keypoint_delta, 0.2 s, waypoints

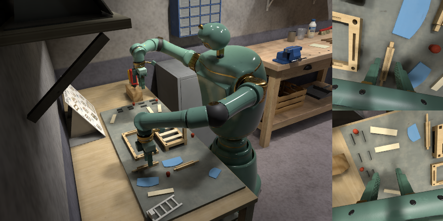R -184 565 1348, 0 100 0, 41 0 -91, 36. L -125 714 834, 0 100 0, 41 0 -91, 32. Base. Camera 763, -3 48 87, 100 7 0

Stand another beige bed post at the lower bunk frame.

R500500500 L500515500499499501499499501 B500500500
